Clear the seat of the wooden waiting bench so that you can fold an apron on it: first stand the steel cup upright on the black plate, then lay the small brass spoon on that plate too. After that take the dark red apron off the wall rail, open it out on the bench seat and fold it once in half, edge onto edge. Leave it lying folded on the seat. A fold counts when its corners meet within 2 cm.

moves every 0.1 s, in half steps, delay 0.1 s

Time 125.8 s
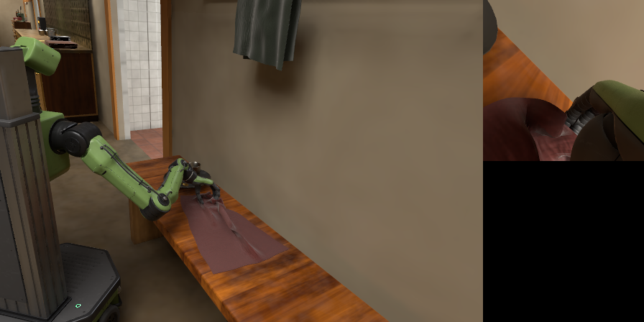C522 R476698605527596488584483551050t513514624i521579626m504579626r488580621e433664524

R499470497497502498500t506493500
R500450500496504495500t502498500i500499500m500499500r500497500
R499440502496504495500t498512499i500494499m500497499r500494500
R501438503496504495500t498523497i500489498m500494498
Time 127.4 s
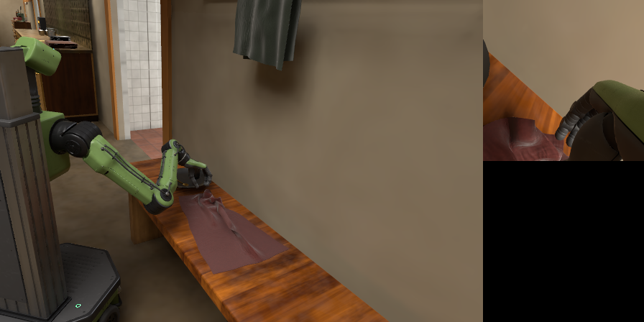C522 R463680607522596484588488547020t515529625i521564626m504565625r488565621e432665535

R441520513507500514500t500502500i500499500m500498500
R441522513506500516500t500507498i500494499m500496500
R444528511506500516500t501513495i499491497m500495498
R452536511505498513500t500498500i500501500m500501500
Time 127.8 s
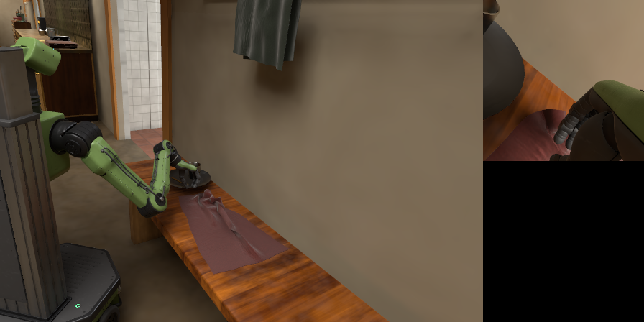C522 R452684609512599488589494546013t516534624i521561625m504563625r488561621e426670536

R471546507506498509500t500503500i500499500m500499500
R490550500504498505500t499492503i500504502m500500501
R498542499t500501500i500499500
R500530500502498501500t499495502i500502501m500499501
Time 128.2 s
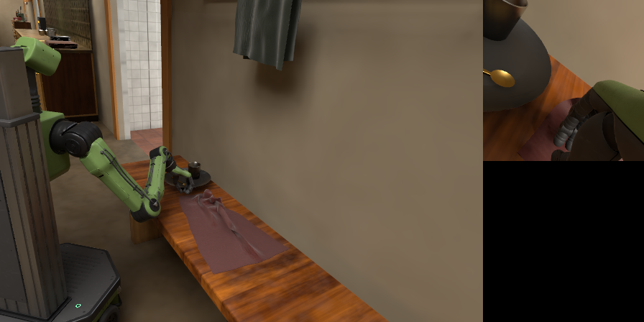C522 R445693610506600492588499547006t516538623i521558624m504561624r488561621e421674534

R500524500502500501500t500503500i500499500m500499500
R500522500502500501500t500497501i500502501m500501500
Rm500499500
R500504500m500500501
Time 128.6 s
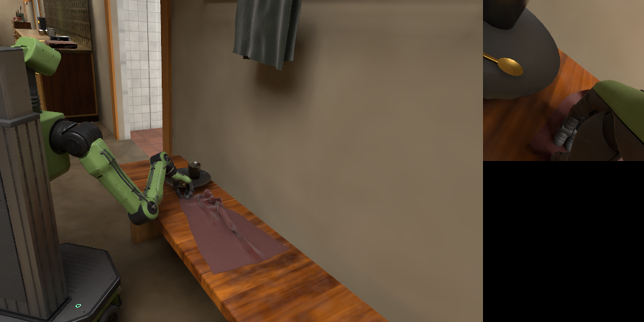C522 R445699611504600493588499548008t515537624i521559625m504561625r488561621e420675531

Rm500499500
hold
R498502499500500500500t500498501
R483502493500494500500i501502500
R465502484502490501500
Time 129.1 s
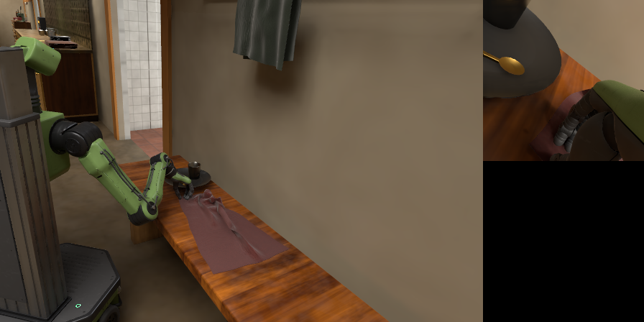C522 R444699610505600494587499549010t515535624i521560625m504560625r488561621e419676530

R452502477502488501500
R448502477501486503500t500496501i500502501
R445502475501484503500i500501501
R446502473502484501500
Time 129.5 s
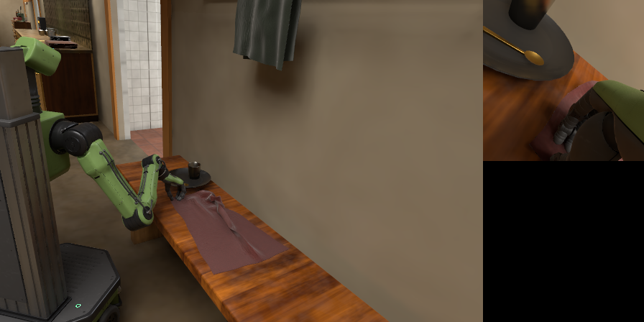C522 R434699606504600495582499557011t515534624i521561625m504560625r488561621e417678525

R447504471503482502500i500499500
R446504473502482504500t500497500
R446504473501484506500
R447504471501484506500
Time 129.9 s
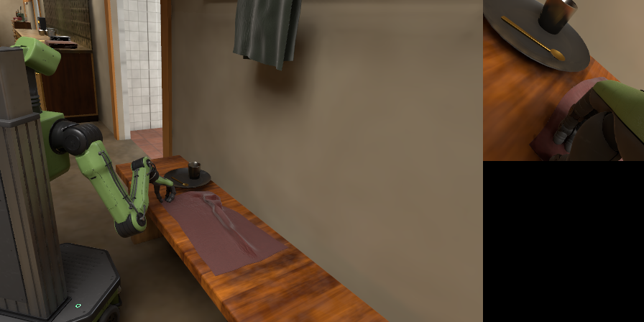C522 R422699599502600498574499568013t515533624i521561626m504560625r488561621e411680515

R453504473502486504500i499499499
R464504478501490503500
R479502488501494503500
R491502496
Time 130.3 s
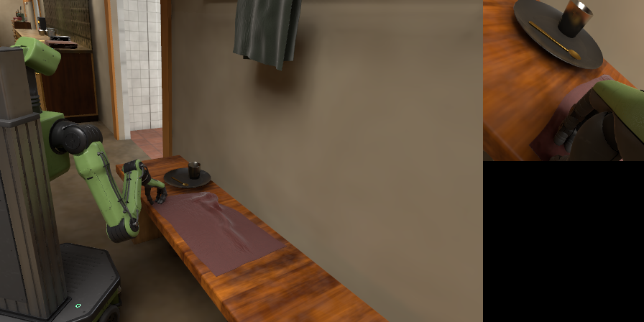C522 R415700595501600500568500573012t515533624i520560625m504560625r488561621e407681510

Rt500502500r500495500
Rt501507498i500498499m500498499
Rt501510497i500496499m500497499
Rr500498500
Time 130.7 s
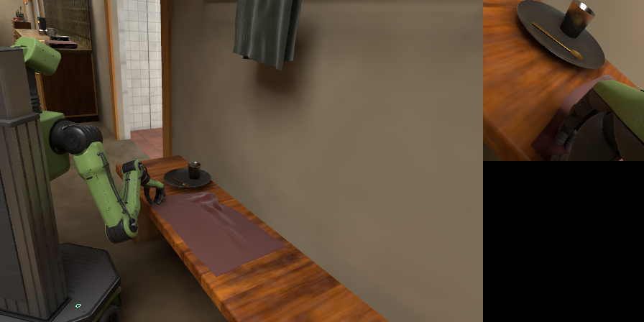C522 R414700595500600500568500573005t515538623i520558624m504558624r488556621e407681509

hold
Rt499492503i501504502m500503502r500505500
Ri501505502m500503501
Ri501506502m500503501
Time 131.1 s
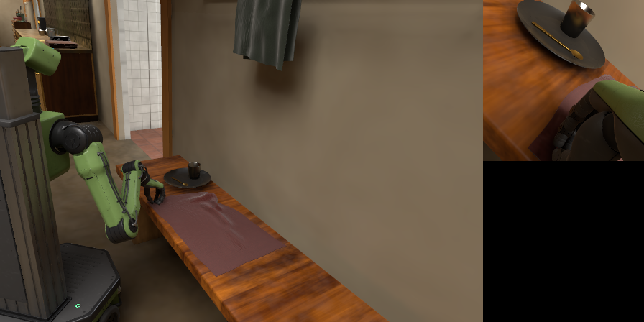C522 R414700595500600500568500573005t515538623i521557625m504558625r488558621e407681509

hold
Rt500496500i500505501
R500490500498500499500
R498470499497500498500t501496501
R498456499491492492500t500499500i501500500
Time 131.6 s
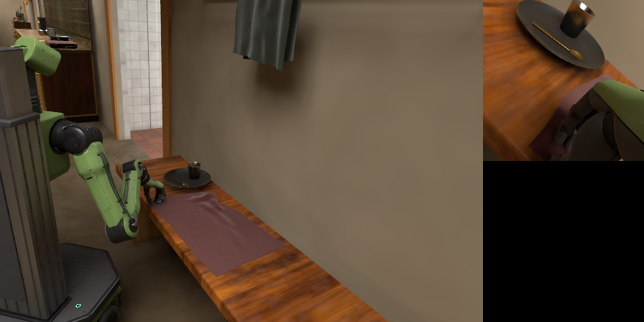C522 R414699595500600499568500573013t515533624i521562626m504560625r488561621e407681510

R497454501483476486500t500501500i500498499
R497464505476464482500
R496474507472456481500i499498500
R498482506475452480500
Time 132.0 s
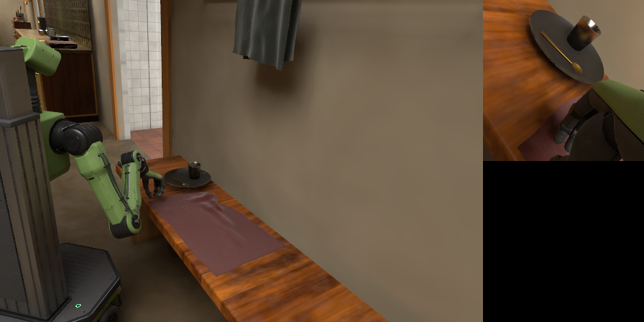C522 R414690595511599489556503583013t515533624i521561625m504560625r488561621e406683520

R500484507477450480500
R500486507480452479500
R500488510485454480500
R502492508488460482500
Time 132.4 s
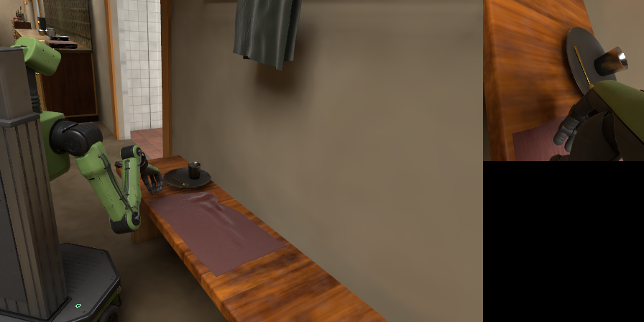C522 R414686596532593480524513596012t515533624i521560626m504560625r488561621e404684527

R500494507490470486500
R499496504496484492500
R499498502498494496500
hold
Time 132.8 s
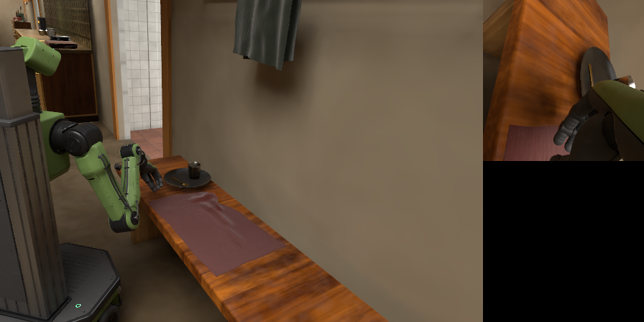C522 R415684597545587482504518598012t515533624i521560626m504560625r488561621e402684529

R500500500
hold
R510500507502506501500
R530498520504518501500
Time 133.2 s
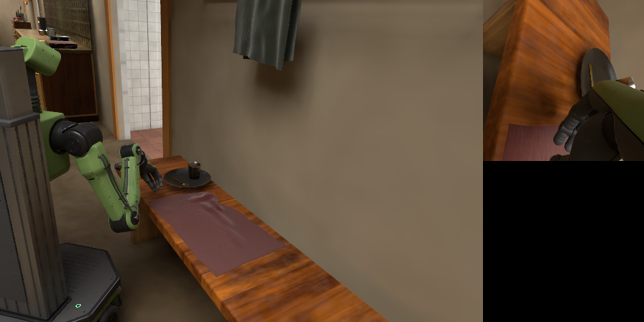C522 R415684597546587482503518598012t515533624i521560626m504560625r488561621e402684529

R557496534507532500500
R581492545511544502500
R597492553515552503500
R606492557517556504500
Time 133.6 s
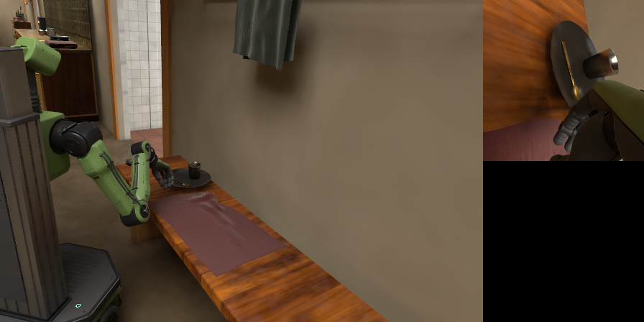C522 R429683606539589476529513595012t515533624i521560626m504560625r488561621e411680535

R608494554518556505500
R608496551520556506500
R606506550523556508500
R604516546525554510500
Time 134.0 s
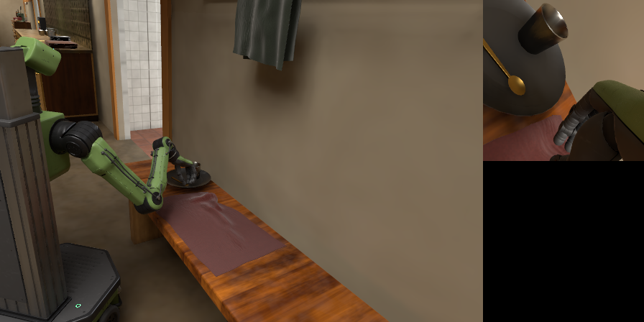C522 R454683619521595476570503571012t515533624i521560626m504560625r488561621e423670547

R585534536522544507500
R553554521515526506500
R524558507509510504500
R507546500
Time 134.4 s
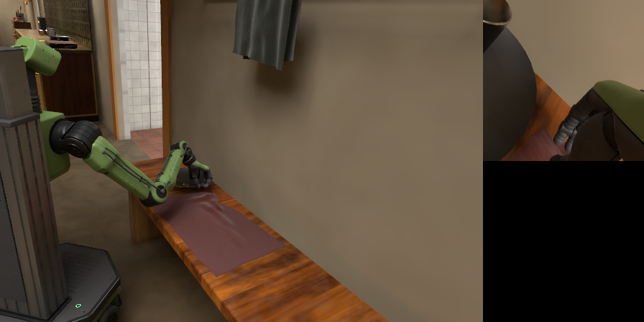C522 R466692625511598483584500555012t515533624i521560626m504560625r488561621e425667551

R501534498
R498528499502498501500
R498520499
hold
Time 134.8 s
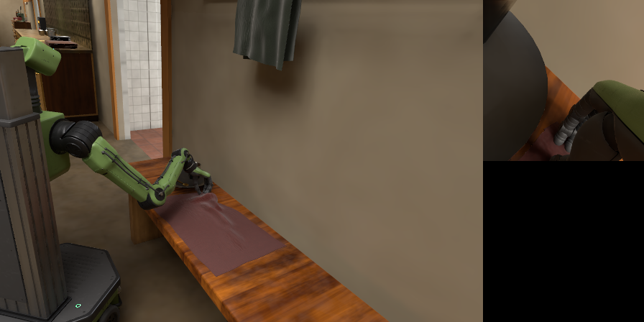C522 R466699625510598484584500555012t515533624i521560626m504560625r488561621e424669549

hold
hold
R509502511500496500500i501501500
R520504523498494499500
R525502531498492499500
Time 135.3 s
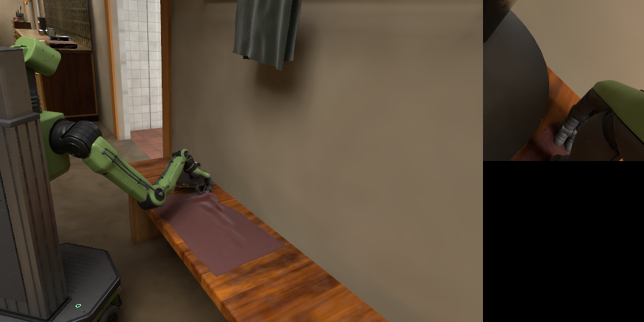C522 R468699626511598485583499556012t515533624i521559625m504560625r488561621e424668551

R525502531499492497500
R524502528501492498500i500503501
R521502526501492498500
R513502516i500504501
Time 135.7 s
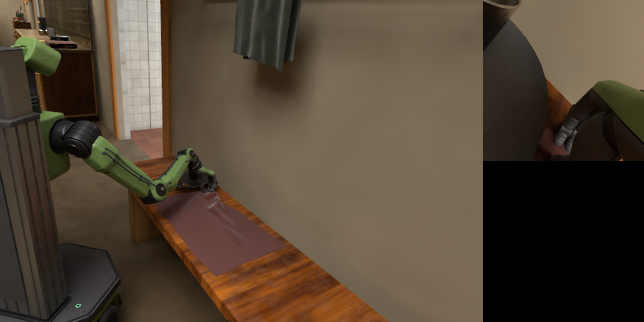C522 R473699633513598485579499561011t515533624i521558625m504560625r488561621e424665557

R504502505500498500500
Ri500505501
hold
hold
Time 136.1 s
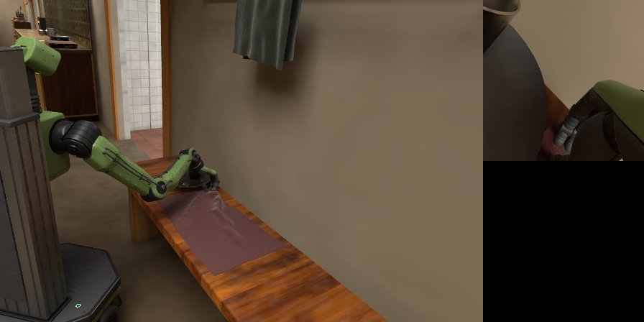C522 R474699634513598486578498562012t515533624i521560625m504560625r488561621e424665557

R501502498i501504501
R501498498
R498482499498500499500
R498462499498502499500
R498442499498502499500i500499500
R497432501498502499500i499497500
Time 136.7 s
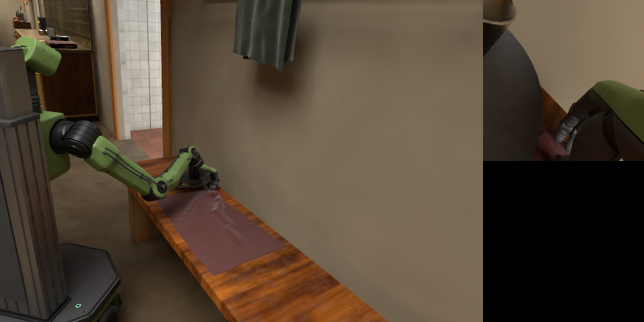C522 R474694634514598485579499562014t515533624i522564626m504560625r488561621e425663558

R499440502498502499500
R500458500
R500476500498500499500
hold
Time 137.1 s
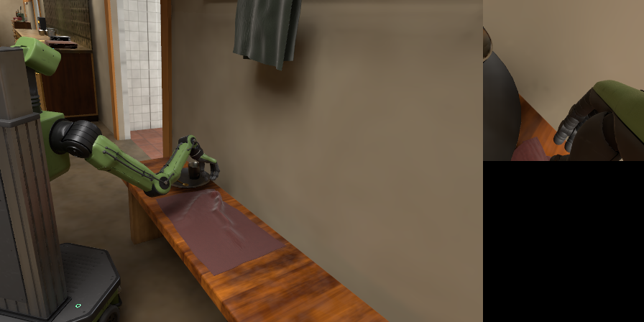C522 R474683634514598484579498561013t515533624i521561626m504560625r488561621e426661560

hold
hold
R499516497504506501500t500492500i500508499m500508500r500508500
R499532494508510503500t500486500i500514499m500514500r500514500
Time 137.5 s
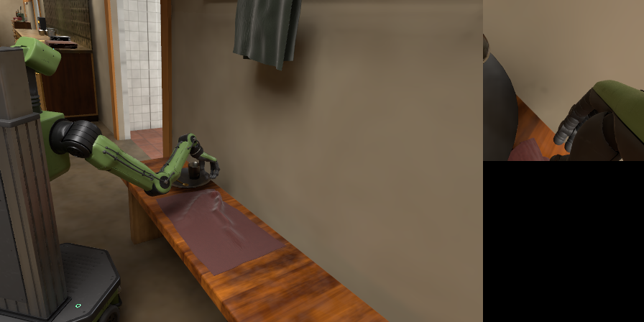C522 R474682634514598484579498561013t515533624i521561626m504561625r488561621e427660561

R499538494509512504500i500512500r500511500
R498538496511510502500r500507500
R499540494508508503500r500502500
R499538497506506502500
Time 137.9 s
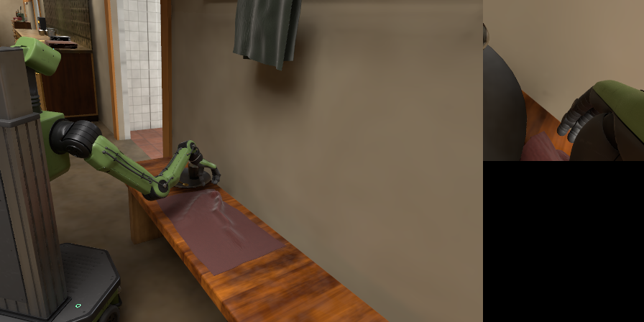C522 R473691633511599490584496554039t515520624i521574626m504574625r488574622e426663557

R498534499
R498528499502500501500
R500524500
R500518500
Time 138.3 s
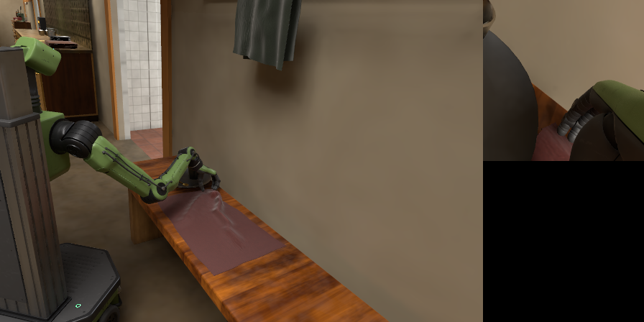C522 R473698633510599492585496553040t515519624i521574626m504574625r487575622e425665555

R500510500
R500504500500500500500
hold
hold
Rt501504500i500495500m500496500r500496500
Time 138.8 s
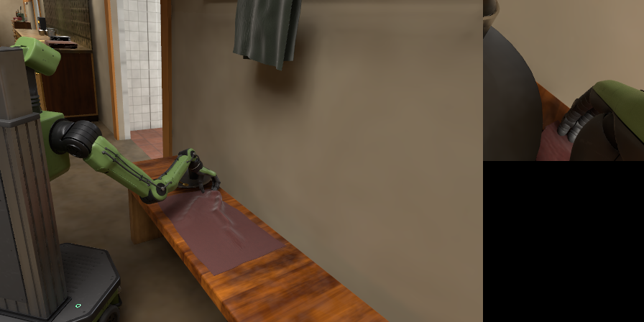C522 R473699633509599492585496553040t514519624i521574626m504574625r487575622e424666555

Rt501510500i500494500m500495500r500495500
Ri500494500m500495500r500495500
Rt501504500i500494500m500495500r500495500
Rt501504500m500495500r500495500
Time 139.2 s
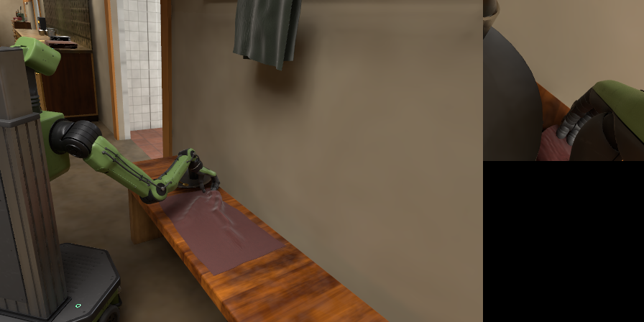C522 R473699633509599492585496553029t514525624i521569626m504570625r488569622e424666555

Rt501505499i500496499m500498499r500494500
Rt502515497i500491498m500496499r500495500
Rt503523493i500488496m500494498r500496500
Rt503521493i500489496
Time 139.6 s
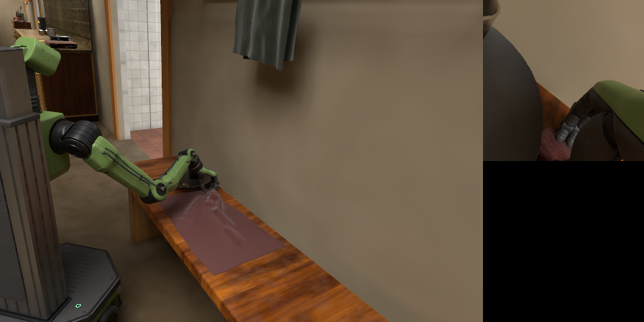C522 R473699633509599492585496553016t515533623i521562625m504566625r488563622e424666555

Rt501512496i500492498m500495499r500497500
Rr500497500
Rt498489506i500503503m500498502r500495500
Rt499491505i500502502m500498502r500495500
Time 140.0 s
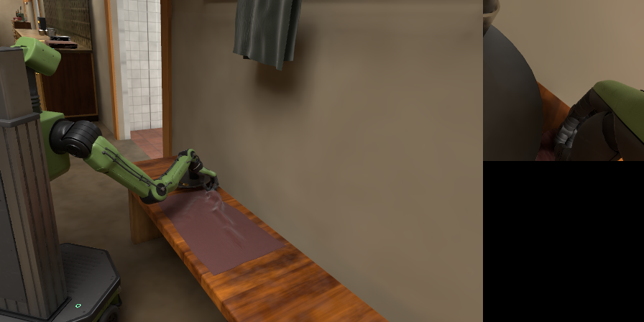C522 R473700633510599492585496553000t516543621i521555624m504560624r488558622e424666554

Rt499495504i500500502m500497501r500495500
Rt500501501i500498501m500495500r500495500
R498504499500500500500t500503501i500496501m500494500r500495500
Rt500504500i500495500m500494500r500495500
